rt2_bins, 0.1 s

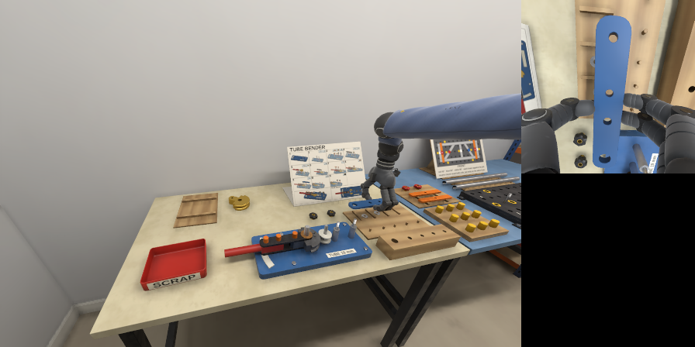R 942 -269 87, -3 0 -100, -89 -46 3, 36, tips 0 -30 159, 15 29 160, -15 29 160. Base. Camera 147 19 585, 86 24 -45, 26 -97 -1

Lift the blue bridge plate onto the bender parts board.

0 139 118 116 128 128 128 219 128 128 128 128 128 128 128 128 128 128 128 128
